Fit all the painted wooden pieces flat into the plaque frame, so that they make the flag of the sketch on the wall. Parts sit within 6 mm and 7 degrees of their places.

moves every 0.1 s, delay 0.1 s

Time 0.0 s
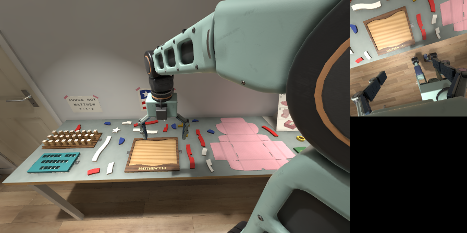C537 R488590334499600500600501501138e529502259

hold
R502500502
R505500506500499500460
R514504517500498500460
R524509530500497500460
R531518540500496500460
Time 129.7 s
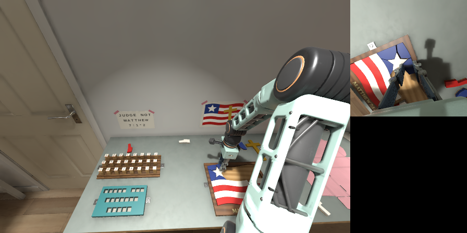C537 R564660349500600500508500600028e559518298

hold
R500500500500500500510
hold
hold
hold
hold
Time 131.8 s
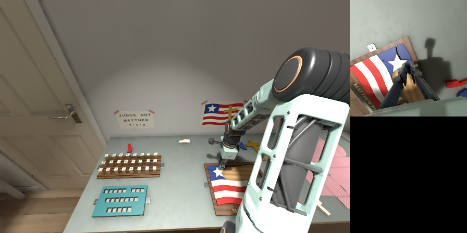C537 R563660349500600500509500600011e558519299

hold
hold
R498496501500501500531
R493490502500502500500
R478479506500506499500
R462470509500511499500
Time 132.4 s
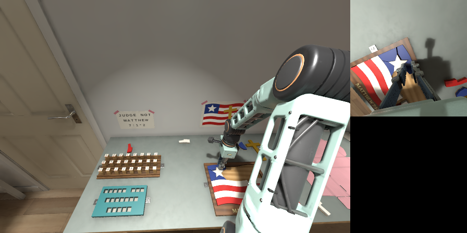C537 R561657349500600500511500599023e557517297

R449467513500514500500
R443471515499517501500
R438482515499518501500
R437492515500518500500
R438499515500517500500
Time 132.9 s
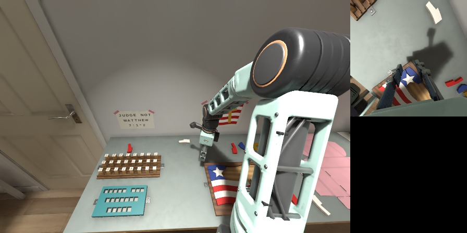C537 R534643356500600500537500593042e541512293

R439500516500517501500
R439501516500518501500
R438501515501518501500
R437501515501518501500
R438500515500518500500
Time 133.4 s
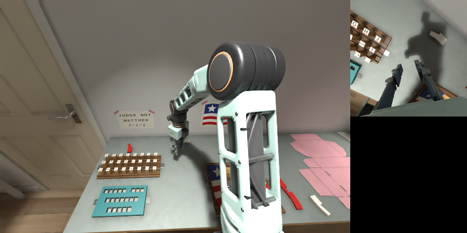C537 R500642364500600500565500576042e526517302

R439500516500518500500
R439501516501518501500
R439500515501518501500
R439501515501517501500
R438503516501518500500
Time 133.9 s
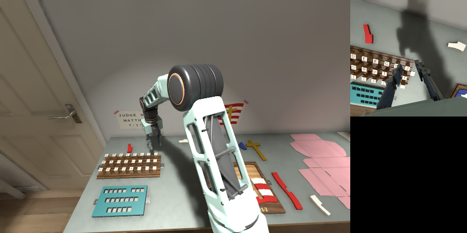C537 R466642372500600499587500549042e507528310

R440507516501517500500
R441515515501517501500
R447524513501515501500
R458526511501512501500
R472523509501508501500
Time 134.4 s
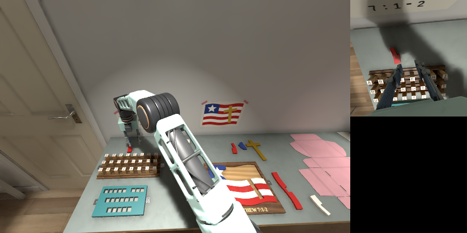C537 R433648379501600499598499520042e485550316

R485515506501505501500
R494508503
R498502501
R500500500501500501500
hold
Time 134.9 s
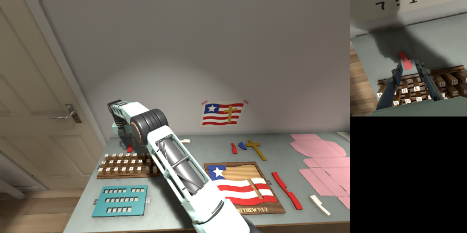C537 R425655381500600500599500512042e480562318

hold
R500500501
hold
hold
R499503499
R498506497
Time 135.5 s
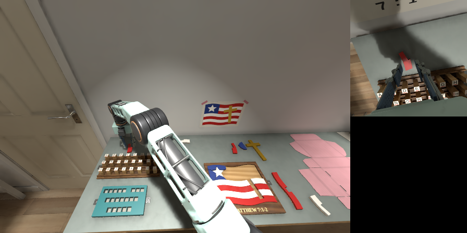C537 R425655381500600500599500511042e480561318

R498510497500499500500
R499511498
R500511499
R500508499
R500505500
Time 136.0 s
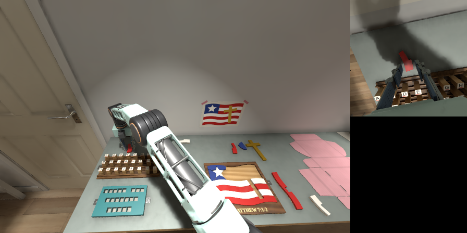C537 R424660380500600500599500512042e479563318

R500502500
R500501500
R500500500500500500474
hold
hold
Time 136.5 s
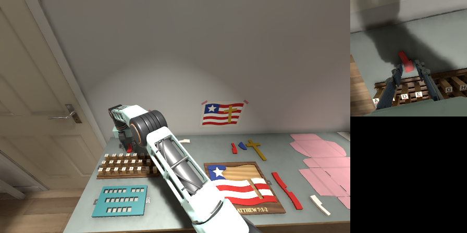C537 R424662380500600500599500512041e479564318

hold
hold
hold
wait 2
R500496500
R502491500
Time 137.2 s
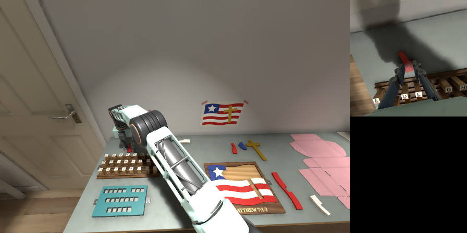C537 R424662380500600500599500512027e479564318

R509479498500498500500
R519468495500496500500
R536460491500492500500
R552461487499489499500
R561472485499487499500
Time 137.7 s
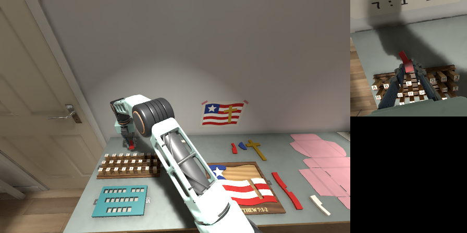C537 R433649378499600501598500519027e486548315

R565484484499486499500
R566493484498486499500
R566497484498485499500
R566500484499485499500
R564500484500486500500
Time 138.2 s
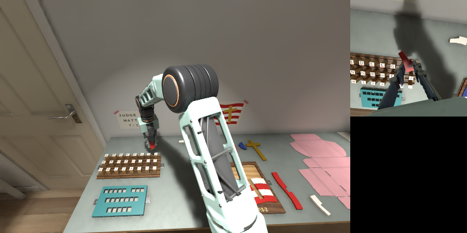C537 R468640370500600500590500544027e508525307

R565500484499486499500
R567499484499486499500
R564499485499486499500
R565500484499486499500
R566500484499486499500
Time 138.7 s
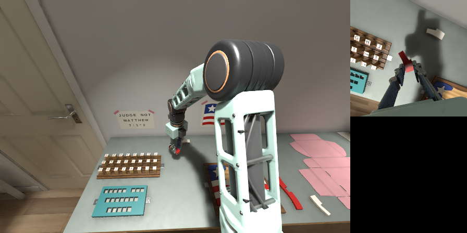C537 R504640362500600500575500566027e527515298

R565500485500486500500
R566500485500486500500
R565500484499486499500
R566499484499485499500
R565500484500486499500
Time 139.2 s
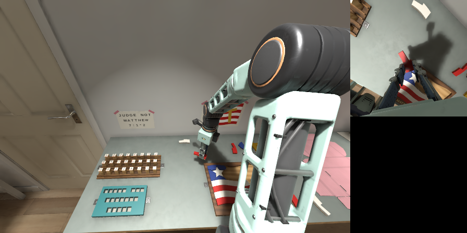C537 R540640353499600500555500583027e541510290

R565500485500486499500
R565500485500486499500
R565500484500486499500
R564501484500486499500
R561505485499486499500
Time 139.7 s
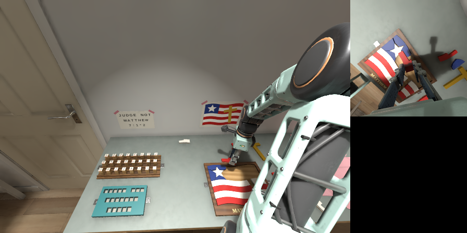C537 R576640345499600500531500595027e555510285

R557510487499487499500
R549519488500489499500
R540527490501491499500
R527528494501494499500
R517524496500496499500
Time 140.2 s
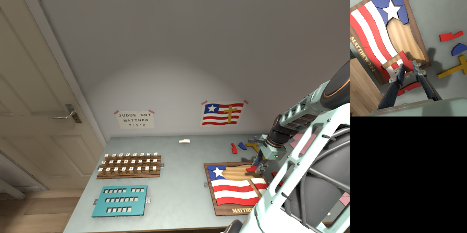C537 R605648338499600500510500600027e571517287

R508515498
R502507500
R500502500
hold
hold
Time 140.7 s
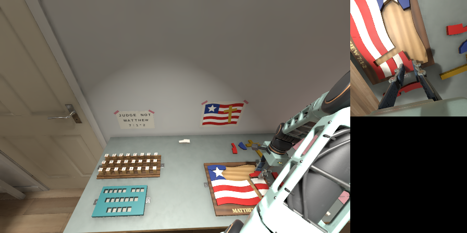C537 R610656337500600500506500600027e576521289

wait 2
R500501501
R500503502
R500505502
R500506501
R500506500
R500505499
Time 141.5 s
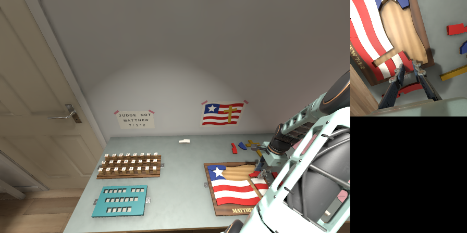C537 R610657338500600500506500600027e577522290

R500504497
R502502496
R503501496
hold
R500501500
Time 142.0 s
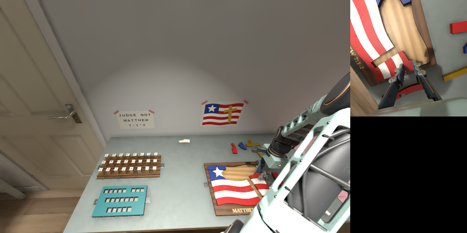C537 R611659337500600500506500600027e578523290

hold
hold
hold
R500500500500500500510
hold
hold
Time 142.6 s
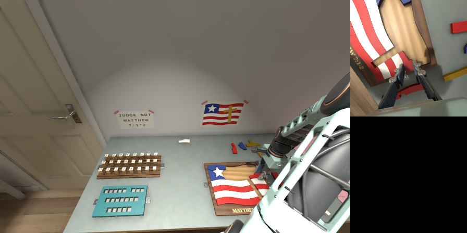C537 R611659337500600500506500600028e578523290

hold
hold
R500500500500500500492
hold
hold
hold
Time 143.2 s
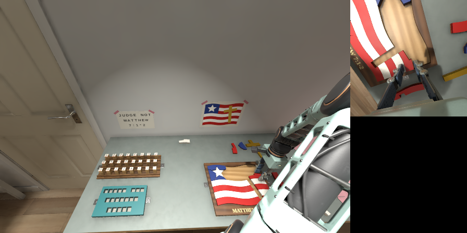C537 R611659337500600500506500600030e578523290

hold
R500496503500500500540
R500492508500500500540
R502486522500500500540
R503484537500499500540
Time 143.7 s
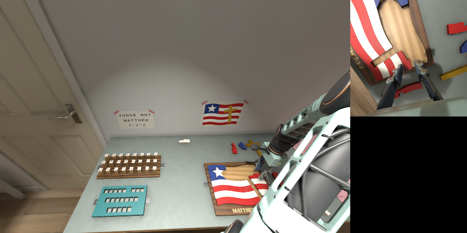C537 R611657339500600500506500600044e577523290

R504488552
R504494560
R505499563
R505501563
R504502559501499500500
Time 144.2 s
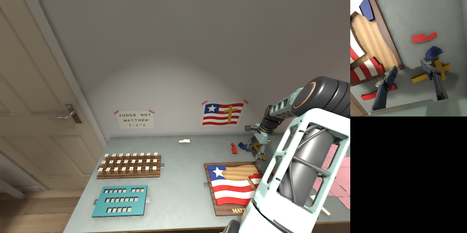C537 R613652369500600499505501600078e578532303

R504503552
R503506537
R502508524
R502507512501500499500
R501504504
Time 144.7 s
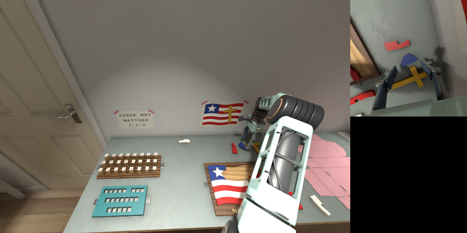C537 R614655390500600499504501600078e579550317

hold
R500500500
hold
hold
hold
R499506500
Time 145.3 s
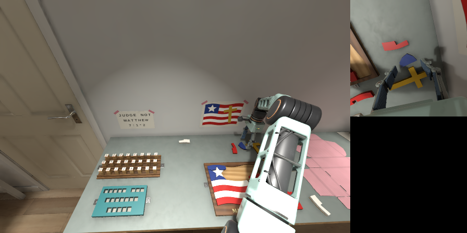C537 R614656391500600500504500600078e579551318

R498512501500499500500
R498514501
R499512501
R500507500
R500503500
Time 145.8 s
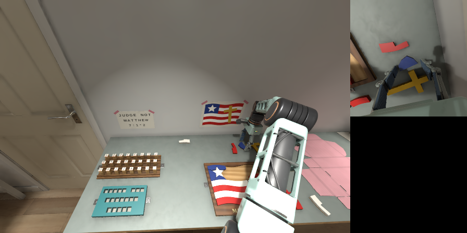C537 R613662391500600500503500600078e580554319

R500501500
R500500500500500500474
hold
R500500500
hold
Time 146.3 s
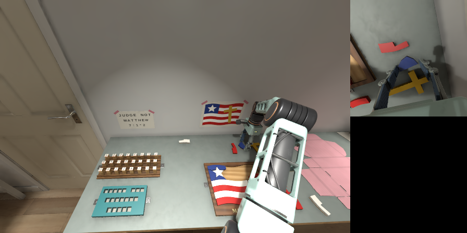C537 R613662391500600500503500600063e580554320

hold
hold
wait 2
R500497500
R499491499
R495480494
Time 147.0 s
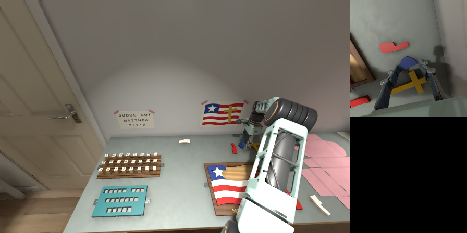C537 R613661391500600500503500600062e580554319

R489473486500501500500
R478474474500502500500e485459481
R468481462500502501500e480453475
R463490455499502501500
R461496451499503501500
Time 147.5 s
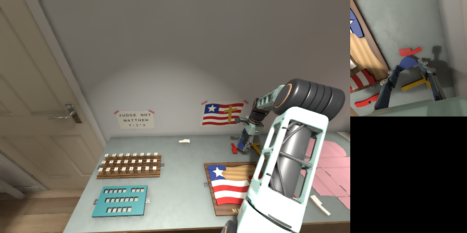C537 R602650377500600501506499600062e573536311

R460500452499503501500
R460500452499503501500
R461500453499503501500
R464500456
R470503463499502500500
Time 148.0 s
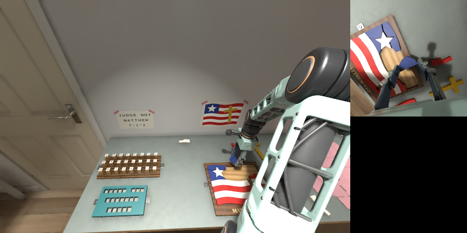C537 R581649351500600501512499599062e562518295

R477507472499502500500
R484512481
R489515487499501501500
R495512494
R498507498
